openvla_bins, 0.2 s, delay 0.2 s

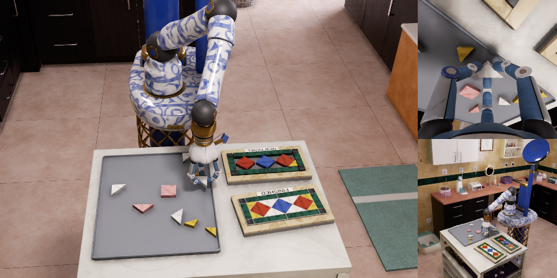R -18 125 1702, -2 79 61, 21 60 -77, 25, tips 0 -20 147, 18 10 146, -18 10 146. Base. Camera 2001, 1 -79 -61

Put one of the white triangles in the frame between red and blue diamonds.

167 117 143 129 85 95 18 128 128 128 128 128 128 128 128 128 128 128 128
